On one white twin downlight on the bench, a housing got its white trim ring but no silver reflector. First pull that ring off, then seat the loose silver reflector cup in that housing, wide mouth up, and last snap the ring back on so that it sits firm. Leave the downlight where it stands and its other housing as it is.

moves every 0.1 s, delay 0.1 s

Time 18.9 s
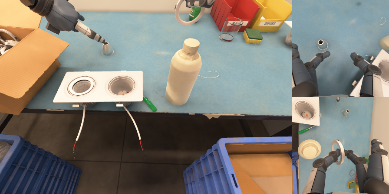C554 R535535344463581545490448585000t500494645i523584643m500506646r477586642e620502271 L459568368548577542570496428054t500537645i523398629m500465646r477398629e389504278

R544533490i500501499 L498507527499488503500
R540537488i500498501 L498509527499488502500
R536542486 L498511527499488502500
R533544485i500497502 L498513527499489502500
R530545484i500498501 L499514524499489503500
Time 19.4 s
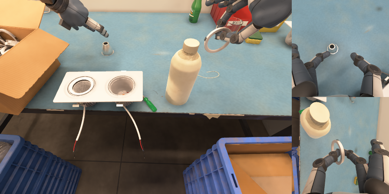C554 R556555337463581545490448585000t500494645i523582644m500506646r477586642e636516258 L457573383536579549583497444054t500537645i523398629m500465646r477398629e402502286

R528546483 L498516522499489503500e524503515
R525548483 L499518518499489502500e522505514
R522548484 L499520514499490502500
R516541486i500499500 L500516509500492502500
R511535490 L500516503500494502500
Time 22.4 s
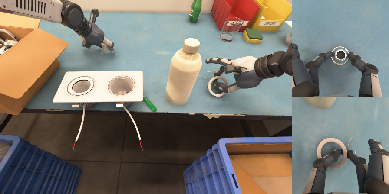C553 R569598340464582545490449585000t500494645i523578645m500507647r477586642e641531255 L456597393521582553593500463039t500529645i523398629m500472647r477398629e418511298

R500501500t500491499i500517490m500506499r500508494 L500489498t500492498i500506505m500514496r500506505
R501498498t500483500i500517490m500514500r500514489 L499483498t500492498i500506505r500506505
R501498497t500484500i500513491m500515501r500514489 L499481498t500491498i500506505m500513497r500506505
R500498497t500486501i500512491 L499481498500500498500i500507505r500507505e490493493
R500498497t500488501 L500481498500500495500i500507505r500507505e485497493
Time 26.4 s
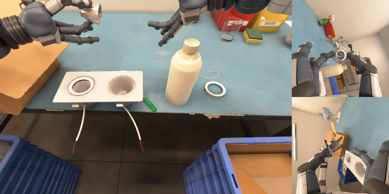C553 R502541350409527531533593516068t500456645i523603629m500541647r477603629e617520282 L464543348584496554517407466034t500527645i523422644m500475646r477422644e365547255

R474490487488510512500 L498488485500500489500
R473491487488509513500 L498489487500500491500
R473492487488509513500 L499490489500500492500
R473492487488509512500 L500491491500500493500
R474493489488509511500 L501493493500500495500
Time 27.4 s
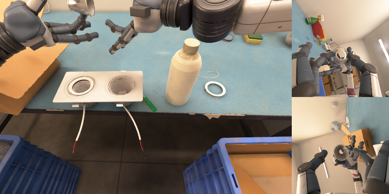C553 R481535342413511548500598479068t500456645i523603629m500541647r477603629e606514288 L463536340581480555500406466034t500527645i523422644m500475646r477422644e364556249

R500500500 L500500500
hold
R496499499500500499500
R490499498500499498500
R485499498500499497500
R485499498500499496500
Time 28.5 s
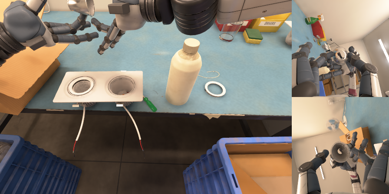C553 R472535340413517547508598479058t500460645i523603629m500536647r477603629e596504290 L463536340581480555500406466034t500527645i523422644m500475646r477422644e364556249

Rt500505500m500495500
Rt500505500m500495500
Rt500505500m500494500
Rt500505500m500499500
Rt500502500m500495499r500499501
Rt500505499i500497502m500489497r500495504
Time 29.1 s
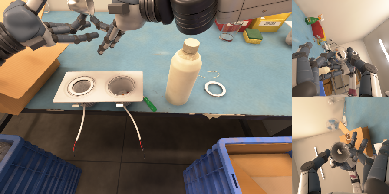C553 R472535340413517546508598479049t500466645i523603629m500532647r477603629e596504289 L463536340581480555500406466033t500527645i523422644m500475646r477422644e364556249

Rt500508498i500494505m500484496r500494505
Ri500491507r500494505
Rt500509498i500493505r500494505 Lt500494498m500509497
Ri500496503m500486497r500494505 Lt500498499m500503499
Ri500499501r500493505 Lt500501500m500499500
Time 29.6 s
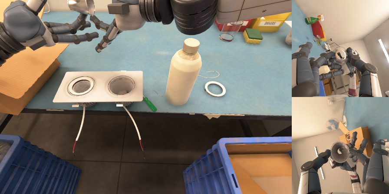C553 R472535340413517546508598479045t500467645i523589640m500530646r477595635e596504290 L463536340581480555500406466033t500527645i523422644m500476646r477422644e364556249

Rr500493504 Lt500502500m500498500
Rr500494504 Lt500503500m500497500
Rr500494504 Lt500504500m500496500
Rr500493504 Lt500510500i500489494m500491500r500489494
Ri500499500r500497502 Lt500508500i500483491r500483491
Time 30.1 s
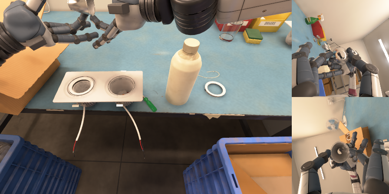C553 R472535340413517547508598479045t500467645i523589640m500530646r477586642e596504289 L463536340581480555500406466041t500530645i523422644m500472646r477422644e364556249

Li500485492r500485492
Rr500499500 Li500486490m500497500r500486490
Ri500496502r500500499 Li500491493r500491493
Ri500494503 Li500493494r500493494
Ri500494503r500497501 L499500500
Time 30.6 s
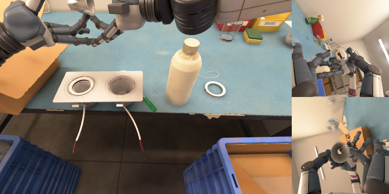C553 R472535340413517547508598479045t500467645i523586641m500530647r477582643e596504289 L463536340581480555500406466055t500537645i523400631m500465646r477400631e364556249

Ri500495503r500495502 L491499500i500499499
R501500500500500499500i500495502 L482498500i500497497r500497497
R508499500500500498500 L475495499
R516498500501499496500 L475494499i500497497r500496496
R513498500e512502495 L485495499i500497497
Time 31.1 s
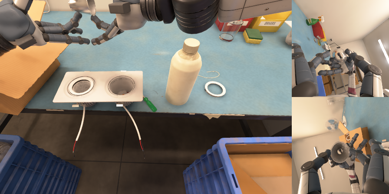C554 R474535340413518546510597479045t500467645i523578645m500530647r477578645e598502287 L456534340581480555500406466055t500537645i523399631m500465646r477400631e361551243

R505499500e509511501 L494498500
Re506517505 L499501501r500496496
Re506518505 Lr500496496
Re506520505
R500500500e506522505
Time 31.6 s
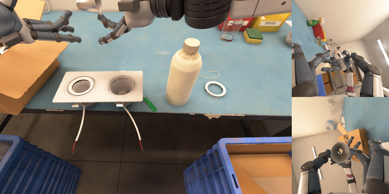C554 R477534340413520546512597480045t500467645i523578645m500530647r477578645e601508288 L453533340581480555500406466055t500537645i523400631m500465646r477400632e361550242

Re504525506
Re504527506
Re504530506
Re502534506
Re500538506
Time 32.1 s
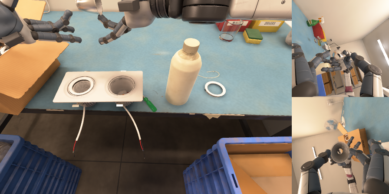C554 R477535340413520546512597480045t500467645i523578645m500530647r477578645e604524292 L453534340581480555500406466055t500537645i523400631m500465646r477400632e361550242

R500500500e498542506
R502501499501500498500e498535504 L497499500t500506500m500494500
R507503497502498491500e503503499 L488494500t500514500m500485500e497487493
R511503494503497485500 L480490499t500522500m500478500e495481489
R511504492504496483500 L478489498t500527500m500474500
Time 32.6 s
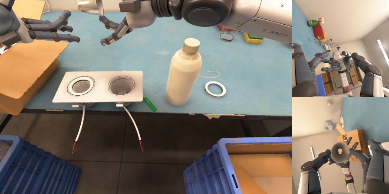C554 R479535339415526545520596482045t500467645i523578645m500530647r477578645e605531292 L450532340581480555500406466071t500544645i523400631m500456647r477400632e360546240

R509509491504496482500 L482494500t500527500m500474500
R507511491504496481500 L490498501
R505510489504496481500 Lt500512499
R503509488504496481500
R502510489503496481500
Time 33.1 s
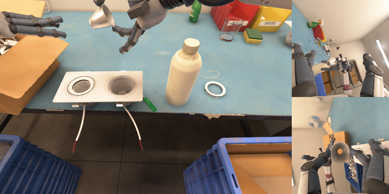C553 R483540334424550542551585492045t500467645i523578645m500530647r477578645e604517291 L444530340581480555500406466126t500574645i523400631m500426647r477400632e359543238

R502511489503497481500
R501512489504497481500 L500499500
R501512489504496481500
R500512489504496481500
R500513489504496481500
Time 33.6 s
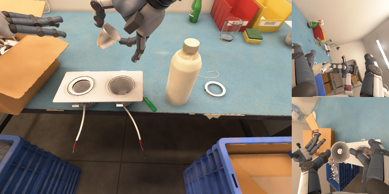C553 R484547329442570542577563502045t500467645i523578645m500530647r477578645e595506291 L444530340581480555500406466126t500576645i523400631m500426647r477400632e359543238

R500514490504496481500e477487503
R500515490503497482500e476493505
R499515491503497482500e474493505
R499516491504496481500
R499518492504496481500
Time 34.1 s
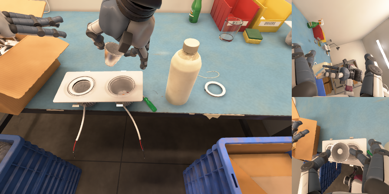C553 R485555323465583544593534511045t500467645i523578645m500530647r477578645e583501292 L444530340581480555500406466126t500576645i523400631m500426647r477400632e359544238

R499520493504497482500
R499521495503497483500
R499521497503497485500
R499520498502498489500
R500522499501499494500
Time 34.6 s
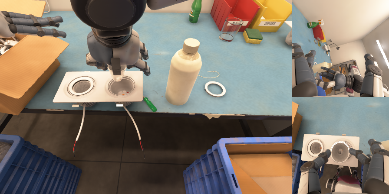C554 R485566321488587548598503518045t500467645i523578645m500530647r477578645e569498293 L444530340581480555500406466126t500576645i523400631m500426647r477400632e359543238

R500523500
R500522500
R500518499
R500510500
L500500500
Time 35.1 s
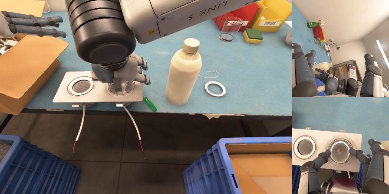C554 R485576320491587549598500519045t500467645i523578645m500530647r477578645e566502295 L444530340581480555500406466126t500576645i523400631m500426647r477400632e359543238

R500500500
hold
hold
R499502500
R498505501499499500500
R498507501
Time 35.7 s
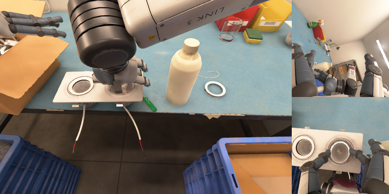C553 R485577321490587549598500519045t500467645i523578645m500530647r477578645e566502295 L444530340581480555500406466126t500576645i523400631m500426647r477400632e359543238

R499508501m500488497
R499505500t500504499m500494499
R500502500t500499500m500501500
Rt500498500m500502500
Rt500497500m500502500
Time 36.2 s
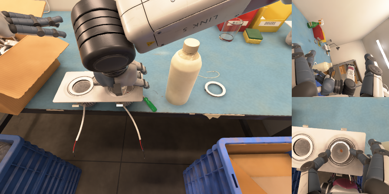C553 R484580321490587548598500519049t500466645i523578645m500532647r477578645e565504296 L444530340581480555500406466126t500576645i523400631m500426647r477400632e359543238

Rt500496500m500503500
Rt500495500i500509495m500505500r500509496
Rt500494500i500516491r500516491
Ri500517490m500502500r500516490
Rt500494501r500513491
Rt500494501i500509493r500510493
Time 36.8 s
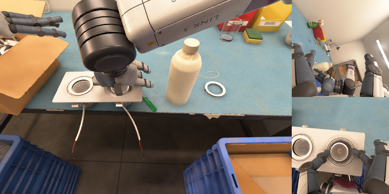C553 R484580321490587548598500519057t500462644i523593636m500537647r477593637e566504296 L444530340581480555500406466126t500576645i523400631m500426647r477400632e359543238

Ri500508494
Rr500505496
R499500500t500496500
R499499500t500498500i500501499m500498500
R499496500499500500500t500509500m500490500
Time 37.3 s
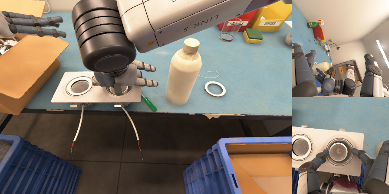C553 R484579321490587548598500520059t500460645i523603629m500537647r477601630e565504296 L444530340581480555500406466126t500576645i523400631m500426647r477400632e359543238

R500492500497500500500t500512500m500488500
R501492501494500499500m500488500
R501495502489500498500t500512500m500489500
R500497503484500497500t500511500m500494500
R500497503482500496500t500506500m500495500
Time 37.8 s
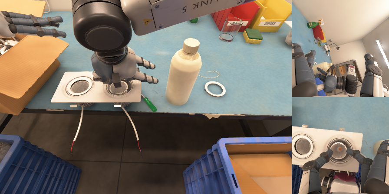C553 R484576321493594534598501519029t500474645i523601631m500521647r477601630e566505296 L444530340581480555500406466126t500576645i523400631m500426647r477400632e359543238

R500498502481499496500m500499500
R500498503481499496500t500504499i500501499m500493498r500500499
R501498503483500497500t500501499i500502498m500498499r500501499
R500498502487500497500t500502500m500501500r500503498
R501499501492500498500t500501500m500502501
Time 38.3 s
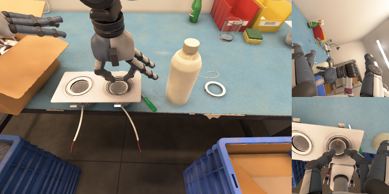C554 R485575322499600503598501520021t500478645i523600631m500517646r477600631e562511299 L444530340581480555500406466126t500576645i523400631m500426647r477400632e359543238

Ri500503497r500502498
Rr500501499
R499500500500500500500
hold
hold
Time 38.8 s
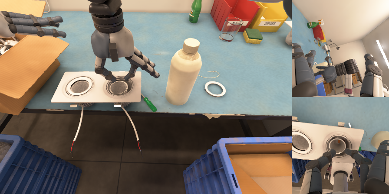C554 R485575322499600500598501520022t500479645i523601631m500519647r477603629e561512299 L444530340581480555500406466126t500576645i523400631m500426647r477400632e359543238

hold
R499505500
R497509499500501499500
R495511499
R495510499
R497510499
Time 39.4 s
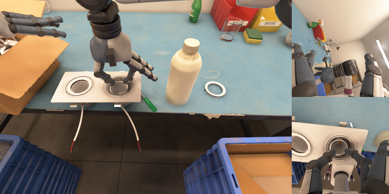C553 R483579321500600500598500519022t500479645i523601631m500519647r477603629e559514299 L444530340581480555500406466126t500576645i523400631m500426647r477400632e359543238

R499510500
R500508500
R500506500
R501504500m500501500
R502503501
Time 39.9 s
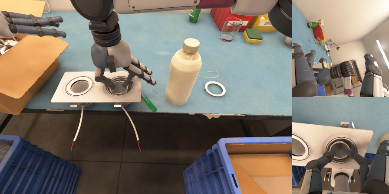C553 R483583322500600500598500519019t500480644i523601631m500517646r477603629e558515300 L444530340581480555500406466126t500576645i523400631m500426647r477400632e359543238

R503502501m500503501
R503501501t500499501m500504501
R502498501m500505502
R501494500t500498501m500506502
R500490500
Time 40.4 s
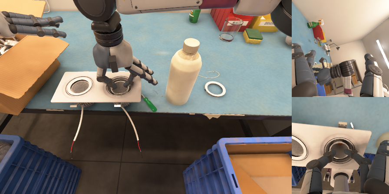C554 R484582322500600500598500519022t500480645i523601631m500519647r477603629e560515300 L444530340581480555500406466126t500576645i523400631m500426647r477400632e359543238

R500487500t500499500m500501500
R500486500m500499500
R500486500m500498499
R500491500
hold
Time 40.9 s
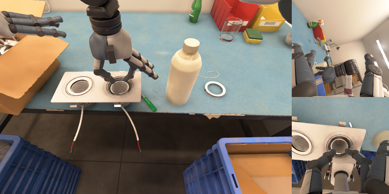C553 R484575322500600500598500519023t500479645i523601631m500520647r477603629e560512299 L444530340581480555500406466126t500576645i523400631m500426647r477400632e359543238

hold
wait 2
R505495510t500492500m500509500
R510490522t500483500m500517500
R518490534t500476500m500524500
R524493541t500476500m500523500
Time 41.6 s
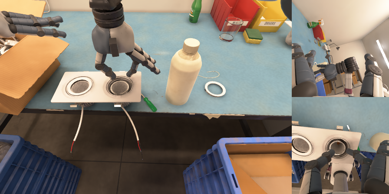C553 R486573328500600500598500519041t500470645i523601631m500529647r477603629e561512299 L444530340581480555500406466126t500576645i523400631m500426647r477400632e359543238

R530497545
R533500544
R537502541
R541503537
R545504530
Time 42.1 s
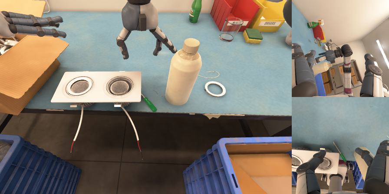C553 R504572350500600500598500519080t500450645i523601631m500548647r477603629e566516300 L444530340581480555500406466126t500576645i523400631m500426647r477400632e359543238

R549505524
R552506515
R553508507
R553509497
R553509489
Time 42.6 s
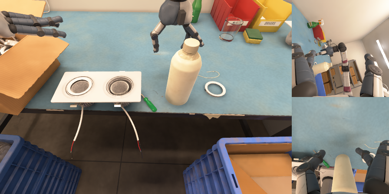C554 R530575359500600500598500519081t500450645i523601631m500548647r477603629e585518298 L444530340581480555500406466126t500576645i523400631m500426647r477400632e359543238

R551509482
R548511476
R545512471
R543514469
R539516467
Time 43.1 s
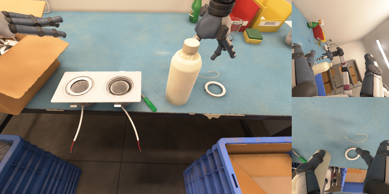C554 R553580349500600501598500519081t500450645i523601631m500548647r477603629e606519289 L444530340581480555500406466126t500576645i523400631m500426647r477400632e359543238

R533519468
R523520476
R514519485
R506513493
R502505497
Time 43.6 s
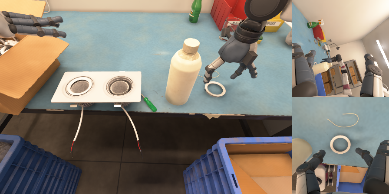C553 R569591335500600501598500519081t500450645i523601631m500548647r477603629e624524277 L444530340581480555500406466126t500576645i523400631m500426647r477400632e359543238

hold
hold
hold
R499507501
R498513501
R498516501
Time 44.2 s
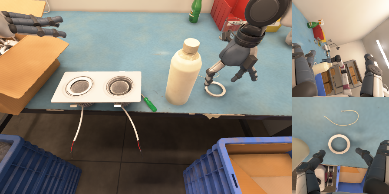C553 R569593335500600500598500519081t500450645i523601631m500548647r477603629e623525278 L444530340581480555500406466126t500576645i523400631m500426647r477400632e359543238

R498514502
R499513501
R500513500
R500510500
R500505500
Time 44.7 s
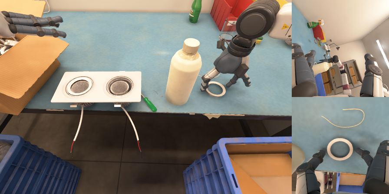C553 R568600335500600500598500519081t500450645i523601631m500548647r477603629e623527279 L444530340581480555500406466126t500576645i523400631m500426647r477400632e359543238

R500502500
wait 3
R500501500t500505499i500502498m500495500
hold
Rt500505500
Rm500494500
